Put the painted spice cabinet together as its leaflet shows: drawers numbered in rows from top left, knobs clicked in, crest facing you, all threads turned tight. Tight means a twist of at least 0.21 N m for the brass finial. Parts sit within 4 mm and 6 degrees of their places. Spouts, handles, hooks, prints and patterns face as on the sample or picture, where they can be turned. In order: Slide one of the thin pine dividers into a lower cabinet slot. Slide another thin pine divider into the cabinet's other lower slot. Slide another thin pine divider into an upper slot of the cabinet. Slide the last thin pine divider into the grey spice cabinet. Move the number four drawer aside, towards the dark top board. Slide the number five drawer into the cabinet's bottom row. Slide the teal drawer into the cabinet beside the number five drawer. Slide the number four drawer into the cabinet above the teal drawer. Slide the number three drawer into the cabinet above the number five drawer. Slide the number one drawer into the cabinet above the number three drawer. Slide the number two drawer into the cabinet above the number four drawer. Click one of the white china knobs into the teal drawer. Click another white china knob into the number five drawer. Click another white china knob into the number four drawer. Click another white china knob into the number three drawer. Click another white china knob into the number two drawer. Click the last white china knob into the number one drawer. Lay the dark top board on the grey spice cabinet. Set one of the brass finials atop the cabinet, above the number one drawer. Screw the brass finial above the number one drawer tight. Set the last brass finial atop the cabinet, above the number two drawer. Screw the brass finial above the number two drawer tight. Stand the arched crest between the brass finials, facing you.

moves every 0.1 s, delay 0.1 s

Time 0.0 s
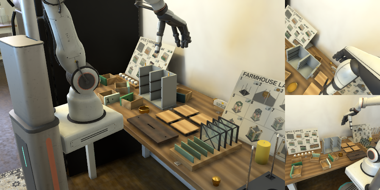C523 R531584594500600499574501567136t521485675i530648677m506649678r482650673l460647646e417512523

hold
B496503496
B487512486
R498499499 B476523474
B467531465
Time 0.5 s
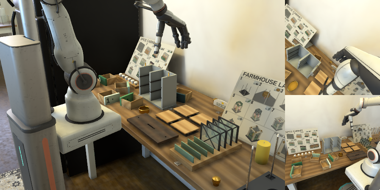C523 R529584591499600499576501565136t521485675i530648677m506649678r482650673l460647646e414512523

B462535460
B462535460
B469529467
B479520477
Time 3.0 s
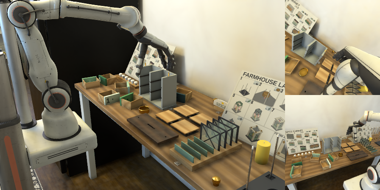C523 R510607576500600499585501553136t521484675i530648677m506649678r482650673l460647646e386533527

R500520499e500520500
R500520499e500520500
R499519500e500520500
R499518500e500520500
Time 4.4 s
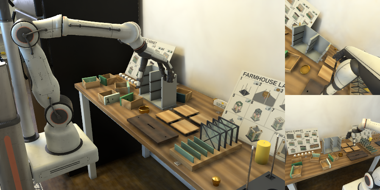C523 R510622576500600499585501553136t521484675i530648677m506649678r482650673l460647646e386551527

Ri494500500m501428470r500439488l503462509
Ri493500499m502428443r503413448l509419487
Rm503457441r504436425l509419447
R500500500m502485465r502474444l505454435
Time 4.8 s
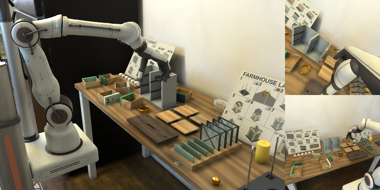C523 R510622576500600499585501553102t521484675i523646677m507570633r484567639l467579645e386551527

Rm501496488r501497477l501492459
Rm500498492l501501487
Rt500501500i499500500m500499494r501501494l501502494
R502504499502506500500t500507501i500497500
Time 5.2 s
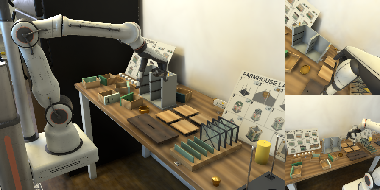C523 R510622576500600499585501553097t521484675i521643678m509562607r486556599l470554589e386551527

R504510498503513499500t500509501r500501496
R504513497504516499500t500508501i500496500
R505513498505516499500t500503501i500499501
R505513498504516499500t500513502i500487502m500500498r500500498l500500498
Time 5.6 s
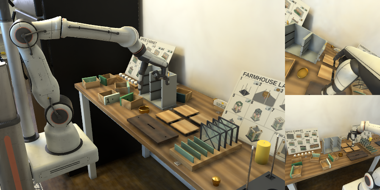C523 R512627576501600504593498536085t522494677i521639678m509562605r486557594l470556585e385551526

R505513498504517499500t500503500i500497500m500501500r499500500l500500499
R505512498504517498500t500510501i500492501m500500498r500500498l500500498
R504513498503517498500t500522501i501481501m500500496r500501496l501501496
R504513497503517499500t500498499i500503499m500500501r500500501l501500501
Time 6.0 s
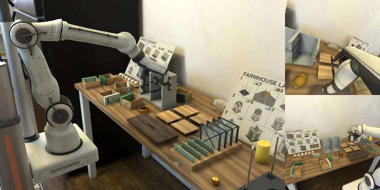C523 R515632575504599510599495510072t522503678i521630680m509562604r486557592l469556583e385551525

R505513498504516499500t500502500i500499500m501500500r500501500l501500500
R505513498504516499500t500483498i500515497m500500503r500500503l500500502
R504514498504517499500t500490499i500507498l500499501
R504514498504517499500
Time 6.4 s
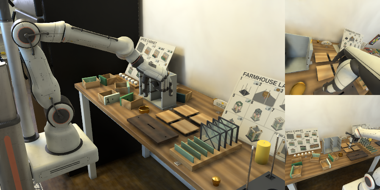C523 R517638575509599515599494485073t522502678i522631679m509562604r486557593l470556583e387551524

R505514498504517499500
R505513498504517499500i500501500
R505513498504517499500
R505512498503516499500
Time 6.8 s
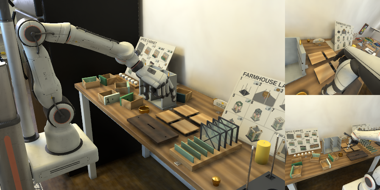C523 R519644574514597518591494460081t522497677i521636678m509562605r486557594l470555584e391550525

R505513498503517499500
R505513499504517499500
R504513499504517499500
R504513498504516499500
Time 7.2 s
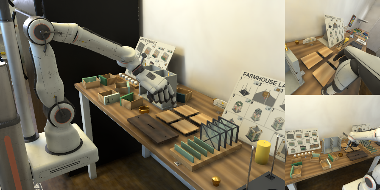C523 R522650573521596519578495438081t522496677i521636678m509562605r486557594l470555584e398549528

R505514498504517499500
R505514498504517499500
R504513499504516499500
R503508499502510500500
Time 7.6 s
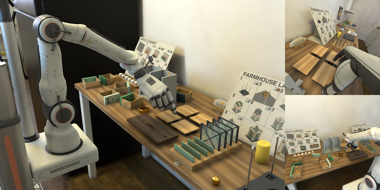C523 R524656573528594519559499420081t522496677i521636678m509562605r486557594l470555584e406549533

R501503499501504500500
hold
hold
hold
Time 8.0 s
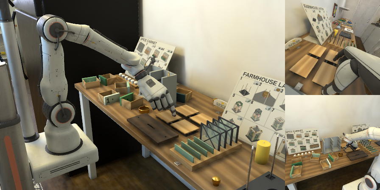C523 R525657573529594519554500416081t522496677i521636678m509562605r486557594l470555584e409549535

hold
R501509502
R502517505
R503519504500501500500
R502515502
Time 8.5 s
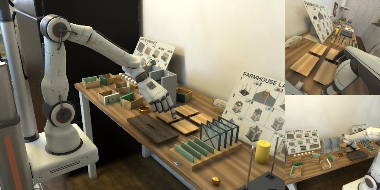C523 R526662574529594519554500416081t522496677i521636678m509562605r486557594l470555584e412549537

R501513501500500500500
R501512501
R501507501
R500502500
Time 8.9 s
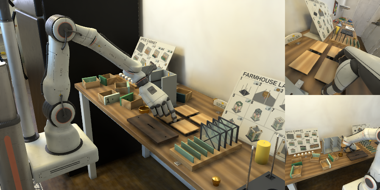C523 R527668575529594518553500415081t522496677i521636678m509562605r486557594l470555584e416550540

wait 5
R500499499
hold
hold
hold
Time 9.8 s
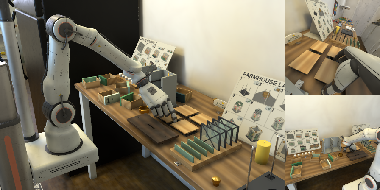C523 R527668575529594518553500415081t522496677i521636678m509562605r486557594l470555584e417550540

Rt500505500i500494500
Rt500510500
Rt500510500i500494500
Rt500503500i500494500
Rt500503500i500491501m500500499r500500499
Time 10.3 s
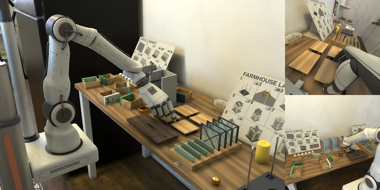C523 R527668575529594518553500415071t522504677i521632678m509562605r486557594l470555584e417550540

Rt500511501i500485501m500500496r500500496l501501497
Rt500520501i501481501m500500495l501501496
Rm500500495r500500496
Rt500521500i501481500m500500496r500500496l501501496
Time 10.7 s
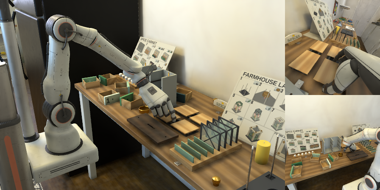C523 R527668575529594518553500415071t522503677i521628678m509562601r486557590l470556582e417550540

Rt501521500i501480500m500500496r500500496
Rm500500496r500501496l500501497
Rm500500496r500501496l500501497
Rm500500496r499501496l500501497
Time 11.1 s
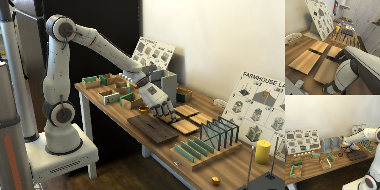C523 R527668575529594518553500415070t522504677i521628678m509562596r486557586l470557577e416550540

R500493499m500500496r499501496l500501497
R500482499m500501496l500501497
R493475502
R480476506500501500500m500502498r500502499l500501499
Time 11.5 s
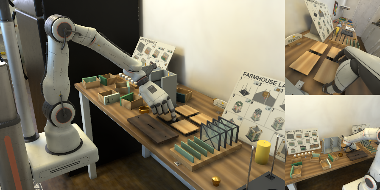C523 R527664574529594518553500415070t522504677i521628678m509562591r486558581l469559573e415549539

R469481514500502500500
R463487522500503500500
R463494530r499502499
R467498536500501501500
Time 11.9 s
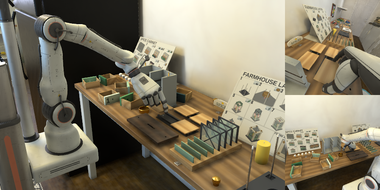C523 R515656580531594517551499414071t522504677i521628678m509564589r486560580l469560572e407549534

R471499540500501501500
R473500541501501501500
R479500537501501501500
R489500528
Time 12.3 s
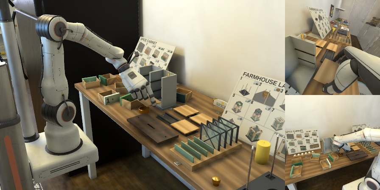C523 R502655597532593516549499413071t522504677i521628678m509564589r485561580l469560572e409549538

R498500519
R504500511
R506500505501500501500
hold
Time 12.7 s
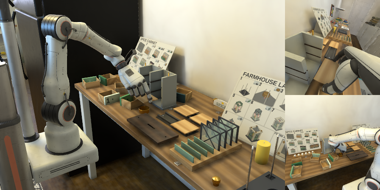C523 R500655606531594516548499412071t522504677i521628678m509564589r485561580l469560572e412550544

hold
hold
R501499500
R502499501501500499500
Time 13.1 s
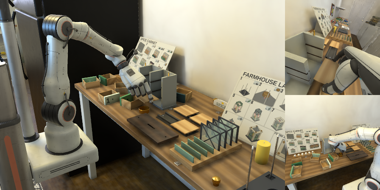C523 R501655607531594517548500412071t522504677i521628678m509564589r485561580l469560572e412550545

R502499501
R502499501501500499500
R503499501
R503499501
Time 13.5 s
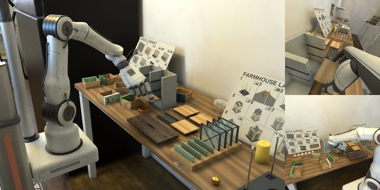C523 R502655608532593518548500412071t522504677i521628678m509564589r485561580l469560572e413550545

R503499501
R503500502
R502500502
R501499502
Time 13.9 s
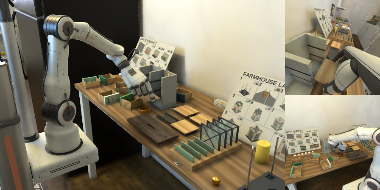C523 R503655609532593518548500412071t522504677i521628678m509564589r485561580l469560572e413550546

hold
R501499501
R502499500500498500500
R502500499500496500500
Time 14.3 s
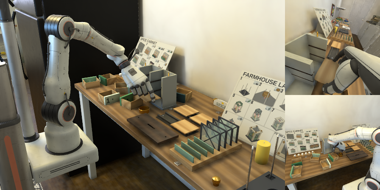C523 R504655610532593518548500412071t522504677i521628678m509564589r485561580l469560572e414550547

R503499498500495500500
R503499498500495500500
hold
hold
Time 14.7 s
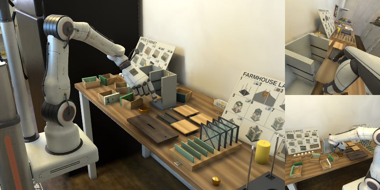C523 R505655609531593519553500415071t522504677i521628678m509564589r485561580l469560572e413550545

R500499499
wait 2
R503500501
R506500502
R509500504
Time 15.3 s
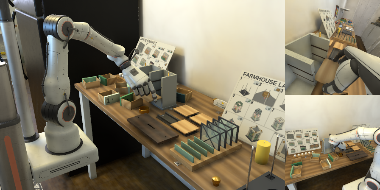C523 R506655610530593520554500416071t522504677i521628678m509564589r485561580l469560572e413550545

R510499505
R511499507
R511499506
R507500503
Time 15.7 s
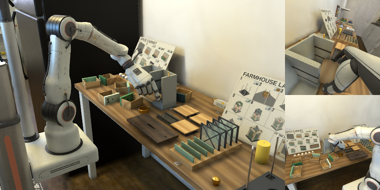C523 R510655612530593520554500416071t522504677i521628678m509564589r485561580l469560572e416551549

Rt500520500
hold
hold
Rt500510501i501490501
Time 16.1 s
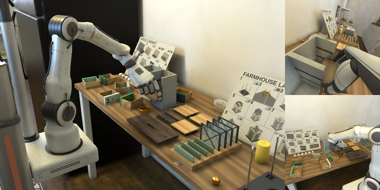C523 R512655613530593520554500416071t521504677i521628678m509564589r485561580l469560572e417551550

Rt501500500i500499500
Rt500499500i500501500
Rt500499500i500502500
Rt500498500i500502500
Rt500498500i500502500
Rt500494500i500506500m500498506r500497504l501497503
Rm500497510r501496505l500498504
Rm500497511r500498509l501497508
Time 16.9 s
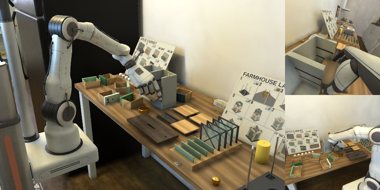C523 R512655613530593520554500416081t522497677i521636678m509563592r485559582l469558574e417551550

Rm500500509r500499506l501499505
R492499495m500501506
R480499487m500501504r500500503l501500502
R474498479r500500503l500500502
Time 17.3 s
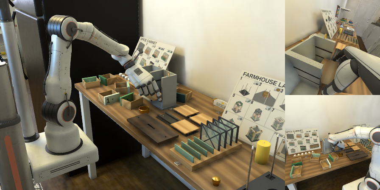C523 R509655612530593520554500416083t522495677i521637678m509562604r486557589l469556580e416551549

R476499474500502501500r500500503l500500502
R487501470501505502500r500500503l500500502
R501503467502509503500l501500502
R513503472502509503500
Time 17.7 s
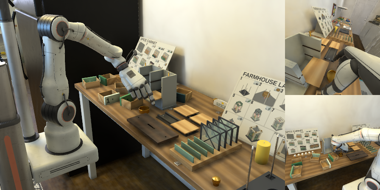C523 R501655600530593520550502413083t522495677i521637678m509562605r486557593l469556583e410549540

R518503482501507503500l501499501
R518501494500504502500
R517500503
R515500508
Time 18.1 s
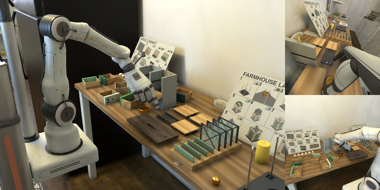C523 R509656595529594519542506409083t521495677i521637678m509562605r486557594l470555584e411549540

R514500509
R514499509
R514499508
R513500507
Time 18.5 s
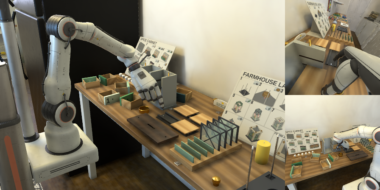C523 R515657599528594518542505409083t521495677i521637678m509562605r486557594l470555584e416550545

R510499506
R506499503
hold
hold
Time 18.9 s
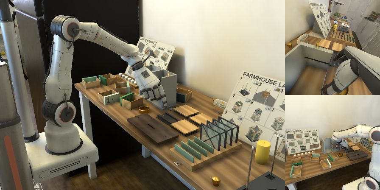C523 R519657601529594518542505409083t521495677i521637678m509562605r486557594l470555584e419551548

hold
R489499493t500501500i500497500
R478497485500500499500t500506501i500493501m500500498r500500498l500501499
R469488478501500498500t500502500i500498500m500500501r500500499l500501500
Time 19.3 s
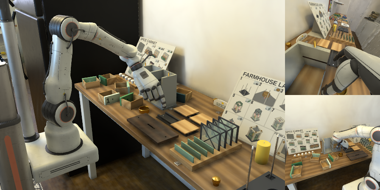C523 R516657599529594518542505409081t522496677i521635678m509562605r486557594l470555584e418551547

R464481474501499497500i500502500m500500501r500500501
R463477471500498497500t500498499r500500501l500500501
R468477469500497497500
R491481469501497496500
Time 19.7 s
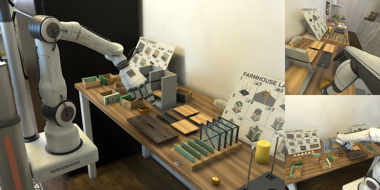C523 R501648588533592520544504410080t522497677i521636678m509562606r486557594l469556585e404549531

R517487471501498496500
R538497480500499498500
R548503490499499499500
R553507494
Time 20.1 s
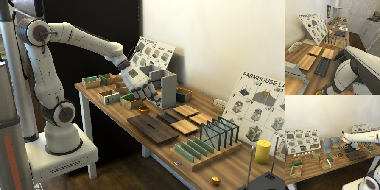C523 R510645578536590523548503412081t522497676i521636678m509562606r486557594l469556585e396550523

R554508495500500498500
R554508497
R552508498500500497500
R551511503500499497500
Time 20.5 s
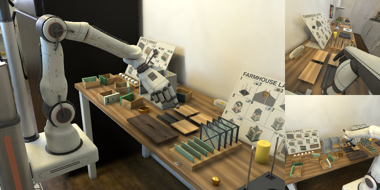C523 R533648576537590523549503413081t522497676i521636678m509562606r486557594l469556585e409549535

R547514510501498496500
R530518524501497494500
R511519534501496493500
R501512526501497495500
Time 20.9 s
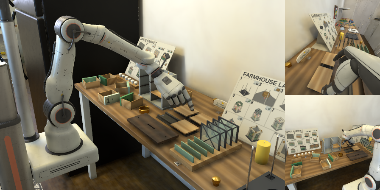C523 R549655583540588526552501415081t522497676i521636678m509562606r486557594l469556585e424551544

R500503510
R500499501
hold
R500501499
R502506501
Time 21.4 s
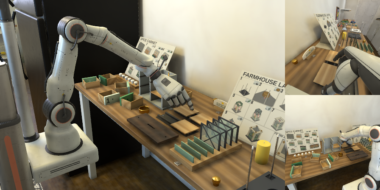C523 R549657588542587527554500416081t522497676i521636678m509562606r486557594l469556585e426552547

R504513502
R504515503
R503513502
R502510501
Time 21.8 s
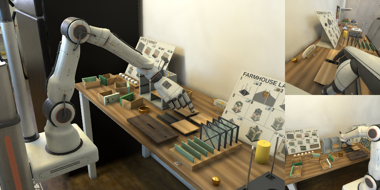C523 R551662589542587527554500416081t522497676i521636678m509562606r486557594l469556585e429554549

R502509501
R502509501
R501509501
R501505500
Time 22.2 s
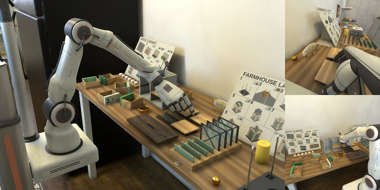C523 R552667590542587527554500416081t522497676i521636678m509562606r486557594l469556585e432555551

R500500499
hold
hold
Rt500504500i500497500
Rt500506500i500492500
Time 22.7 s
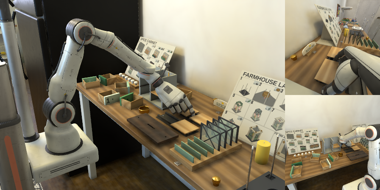C523 R552668590542586527554500416081t522497676i521636678m509562606r486557594l469556585e433556551

Rt500506500i500495500
Rt499506500i500496500
Ri500497501
Rt500511501i500489501m500500496r500500497l501500497
